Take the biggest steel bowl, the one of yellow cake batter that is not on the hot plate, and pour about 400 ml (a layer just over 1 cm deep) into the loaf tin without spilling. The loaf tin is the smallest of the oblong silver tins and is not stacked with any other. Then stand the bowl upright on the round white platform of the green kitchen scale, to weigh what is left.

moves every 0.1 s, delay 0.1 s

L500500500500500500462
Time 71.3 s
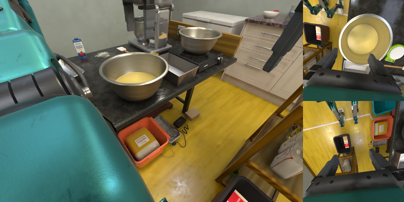C543 R552524282500600500438500579094e585481218 L488530364500600500438500579094e426492328

L498501500500499500500
L495503500500497499500
L491506501499494498500e490508498
L487508501499490497500e487507494
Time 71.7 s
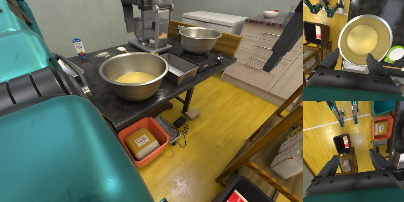C543 R552524282500600500438500579094e585481218 L486531364501600500436501576079e425493328

L483511501499487496500e482512492
L479513501499485496500e479520493
L478514501498484495500e478521491
L477515501498483495500e479512485
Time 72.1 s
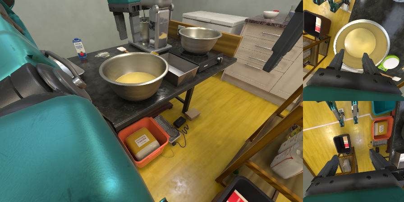C543 R552524282500600500438500579094e585481218 L478536365508600499422507562056e417499325

L476515501498483495500e480501478
L476514501498483496500
L476514502498483496500
L476515502498483495500e484501478
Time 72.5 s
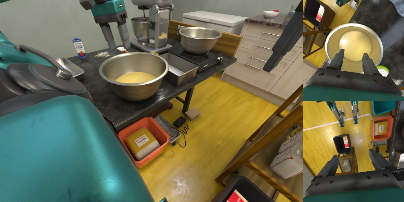C543 R552523282500600500438500579094e585481218 L468543366516599499409515539056e408501317

L476515502498483495500e486501479
L476515502499483495500e488500479
L476515502499483495500
L476514502498483495500
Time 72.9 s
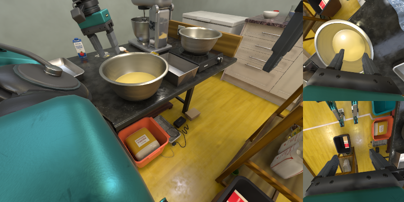C543 R552524282500600500438500579094e585481218 L457550367524597502404523513056e402502307

L477514502498483495500
L477514502498483496500
L479513502498484496500
L482511502499487496500
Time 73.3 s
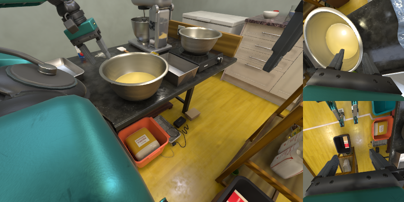C543 R552524282500600500438500579094e585481218 L447556367530595506406531487056e398502299

L486508502500490497500
L490505501500493499500
L494503500
L498501500500499500500
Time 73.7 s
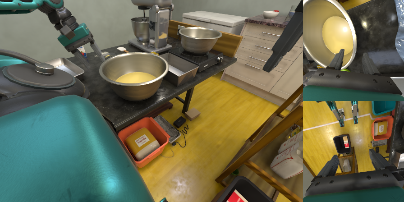C543 R552524282500600500438500579094e585481218 L442559368533594510409534474056e396502295

hold
hold
L502505501
L504511502
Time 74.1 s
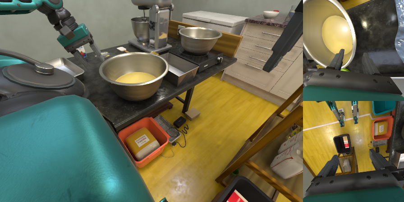C543 R552524282500600500438500579094e585481218 L441559368533594510410534474056e396502294

L507519502
L508525503
L510529504
L511531503500500500486
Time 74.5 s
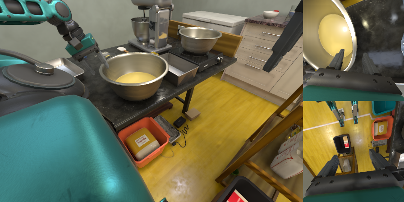C543 R552524282500600500438500579094e585481218 L445569369533594510410534474056e397504297

L511530503
L509527503
L507521502
L505514501
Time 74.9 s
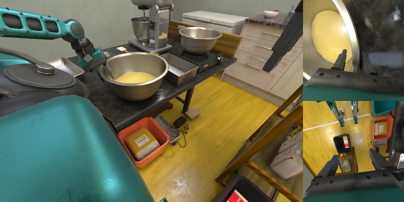C543 R552524282500600500438500579094e585481218 L449581371533594509410534474042e398506303

L502506500
hold
hold
L500500500500500500460
L500500500500500500460
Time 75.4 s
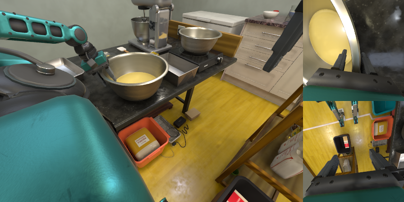C543 R552524282500600500438500579094e585481218 L450584371533594510410534474042e399507305

L500500500500500500460
L500500500500500500461
hold
hold
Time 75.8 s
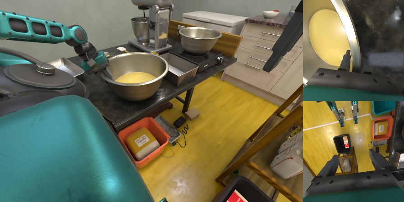C543 R552524282500600500438500579094e585481218 L450584371533594510410534474021e399507305

hold
L499500500500501500500
hold
hold
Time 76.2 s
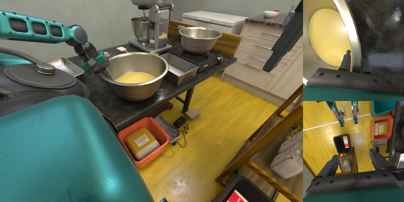C543 R552524282500600500438500579094e585481218 L450584371533594509410534472020e399507305

hold
R500498500 L500498500
R500493500e500493500 L500493500e499494499
R500486500e500485500 L500485500e499486499
R500480499e500480500 L500477499e499480498
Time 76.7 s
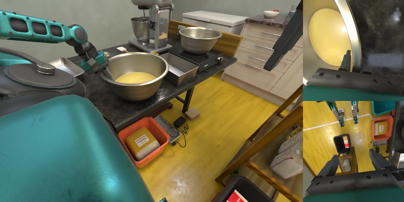C543 R552523282500600500438500579094e585481217 L450584371532594509410534472020e399507305

R499475498e499479500 L498471498e499478496
R499475498e499479500 L501469500e497480494
R500479498e500480500 L505468502e494484491
R501481498e500480500 L503464502e493483487
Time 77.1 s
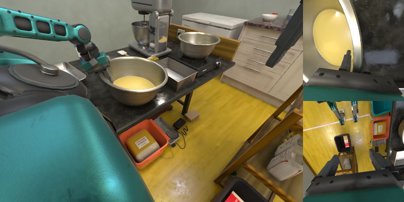C543 R552522282500600500438500579094e585480217 L449585370525597506407525473019e400506306

R501481499e500481500 L501466501e493483488
R500481499e500481500 L502471500e494484490
R500482498e501481500 L503475499e495485492
R500482498e501481500 L503475499503500490500e495485492
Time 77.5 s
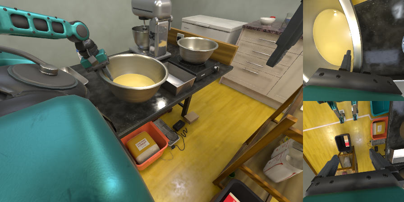C543 R552522282500600500438500579094e585480217 L449582370527596508408528473019e400506305

R500479498e500480500 L503472500503500489500e495484492
R500480498e500480500 L502471500504500489500e495484493
R500484498e501481500 L501476499e496485495
R500491499e502486500 L502484499503499492500e496491497
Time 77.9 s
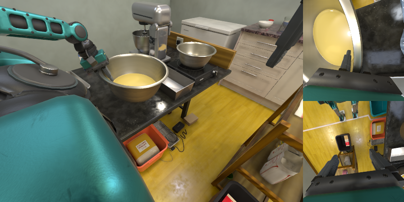C543 R552522282500600500438500579094e585480217 L449583371531595508409532474019e399505305

Re501495500 L502491499502500492500e497502500
Le497508498
L502492499503500492500e497508496
Le496506496
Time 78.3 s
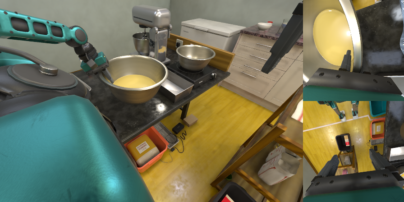C543 R552524282500600500438500579094e585481217 L449585370532595508409533474019e400506305

L502491498e497507496
Le496507497
L502492499503500492500e497507498
L503491501e498508499
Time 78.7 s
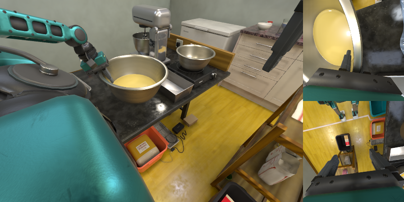C543 R552524282500600500438500579094e585481217 L449585371532594509409533474019e400505305

L504489506503500493500e500509504
L506485515503500494500e503510511
L508482524504500496500e506511517
L511479532505501497500e510513524
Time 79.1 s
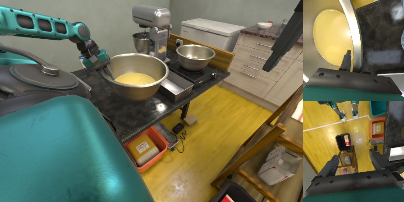C543 R552524282500600500438500579094e585481217 L450583375529595508408530474019e401506308

L512476537505501497500e513517529
L514474540505501498500e517521533
L515473542506502499500
L516475542506502501500
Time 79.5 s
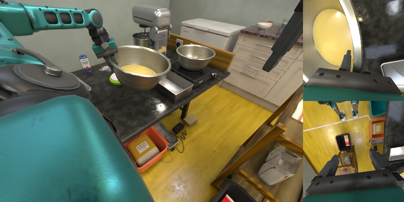C543 R552523282500600500438500579094e585481217 L454576392519598509405520476019e408513321

L517475542506502502500
L518477542506502503500
L519477542506502504500e560537537
Re500500500 L521478539506502505500e566522532
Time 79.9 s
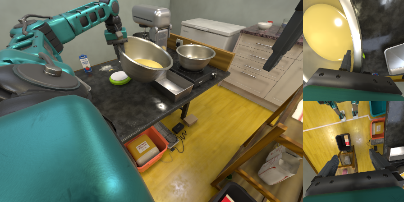C543 R552524282500600500438500579094e585481217 L460570410502599512402504478019e423527336

Re498504500 L521483536506501505500e568506526
Re498504500 L521480530506501509500e564491520
R501498498e499499500 L523477520508501507500e545483510
Re500499501 L521479507508502505500e529488504
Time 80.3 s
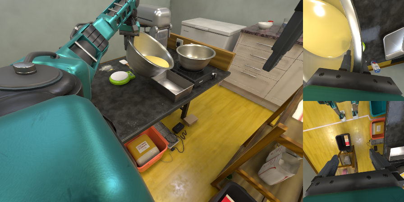C543 R552524282500600500438500579094e585481217 L467565423480597515404484479019e451532347

Re500499500 L521480500507502506500e522491502
Re499500500 L522482497507502507500e519493501
Re498500500 L523483496507501507500e520494501
Re499501500 L522483495507500507500e521493500
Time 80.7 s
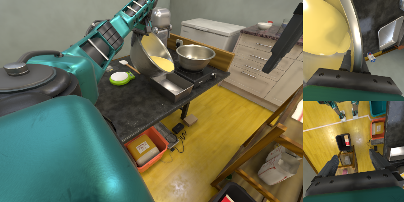C543 R552524282500600500438500579094e585481217 L476560424461590521409465479019e463531349

L521484494507501505500e520493499
Re500500500 L518486495506501504500e517494499
L514489496505501501500e514494499
Re498503500 L508491497504501499500e509496499
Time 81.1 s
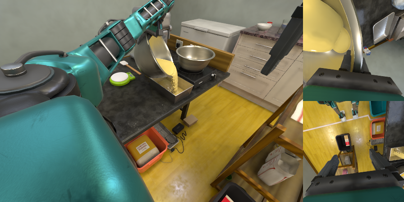C543 R552525282500600500438500579094e585481217 L484557422447581525416452477019e473530349

Le504495500
Le501497500
Le501495500
Le501496500
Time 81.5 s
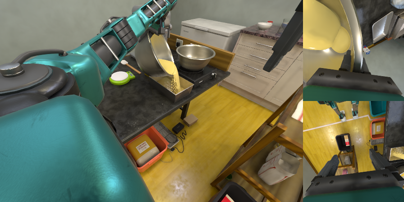C543 R552524282500600500438500579094e585481217 L485555422446580525416451477019e475529348

hold
hold
hold
L490501502500500489500
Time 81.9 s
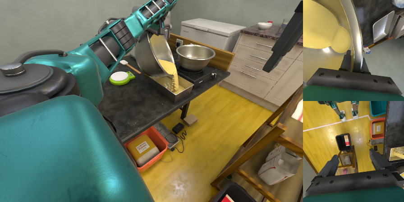C543 R552524282500600500438500579094e585481217 L485556422447580526416451477019e473530349

L478506505498500481500
L472507506498500478500
L476507505498500480500
L484507504499500483500
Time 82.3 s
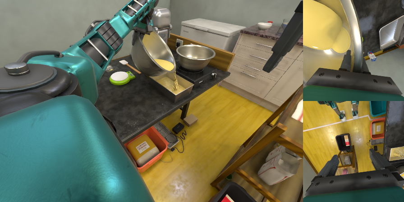C543 R552524282500600500438500579094e585481217 L475560424467592522406471480019e463531349

L490504502499499486500
L495499501500499490500
hold
hold
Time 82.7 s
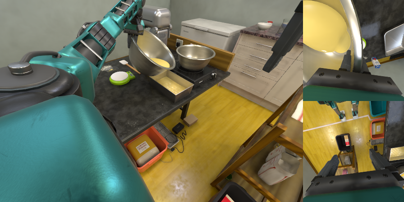C543 R552524282500600500438500579094e585481217 L471563425478596519404482480019e457532349

L502495499
L501495499501501497500
hold
hold
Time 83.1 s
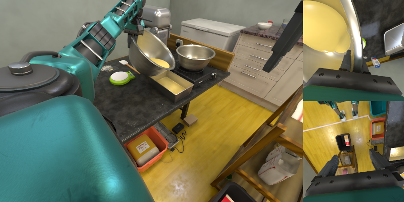C543 R552524282500600500438500579094e585481217 L470563425477595519404480480019e457532349

hold
hold
L502494500501499496500
L503494500501500497500
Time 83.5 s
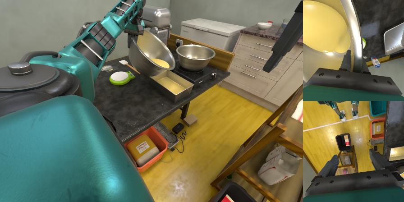C543 R552524282500600500438500579094e585481217 L470563425477595519404481480019e458532349

hold
hold
hold
hold
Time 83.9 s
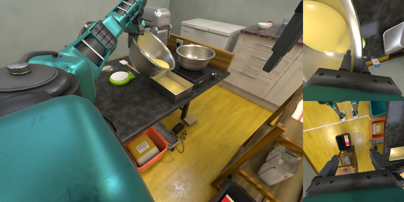C543 R552524282500600500438500579094e585481217 L471563425476595518404479481019e459531349

hold
hold
hold
hold
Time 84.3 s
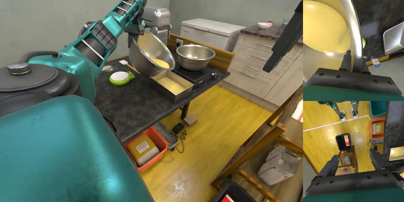C543 R552524282500600500438500579094e585481217 L471563425476595518404479481019e459531349

L498496496501499494500
L493499492500499491500
L486502486499499488500
L481504481499499485500
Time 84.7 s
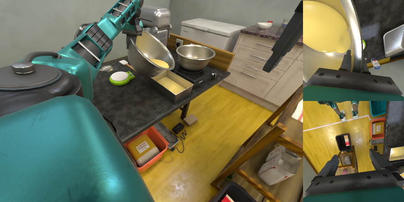C543 R552524282500600500438500579094e585481217 L468564423480597517403484480019e455533348

L477506477499499483500
L475508474499499482500
L475511473498499482500
Re500500501 L476512472498499483500e451457471
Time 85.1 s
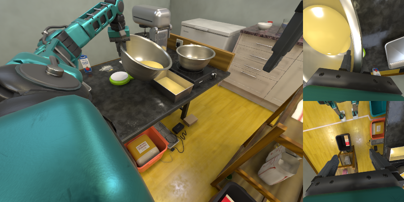C543 R552524282500600500438500579094e585481217 L458571413500599513402503480019e432534341

L477515472498498484500e462453472
L474524468498497480500e464454468
L469523468498496484500e476466474
L477521474500497486500e483480480
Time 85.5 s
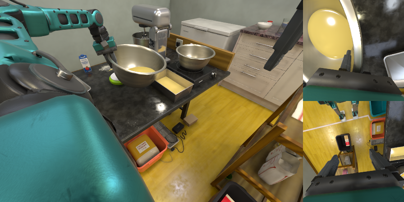C543 R552523282500600500438500579094e585481217 L448581400519598508405521478019e414516328

L479525475500498487500e485490483
L481527474500498487500e487497486
L483529475499498487500e490504491
L486530479499499489500e493509495
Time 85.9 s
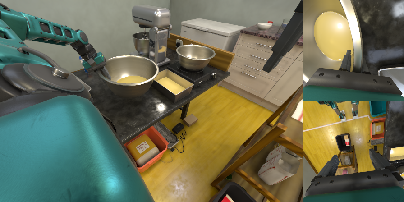C543 R552524282500600500438500579094e585481217 L438595389533594507409534475019e408511321

L493529488500499491500e497513501
L498526495e501514506
L501517499e502512507
L502510498e500508502
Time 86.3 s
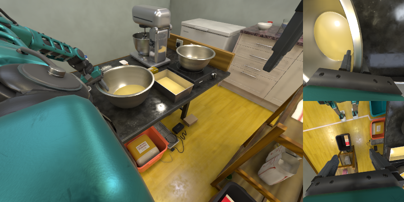C543 R552524282500600500438500579094e585481217 L435610385537593506411537473019e408515321

L503504499e499506500
L502502499e499505500
L502499499e498503498
L502496499e497502497
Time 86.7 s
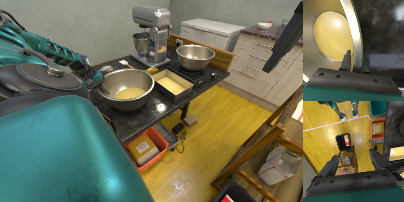C543 R552524282500600500438500579094e585481217 L435615385538592507411538473019e409518324

Le498501498
Le498500498
Le497501497
hold
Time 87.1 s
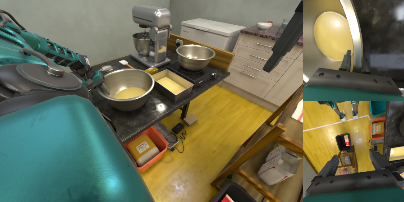C543 R552524282500600500438500579094e585481217 L435615385538592507411538473019e409518324

hold
L502496499
L503501499500500500537
L503501499
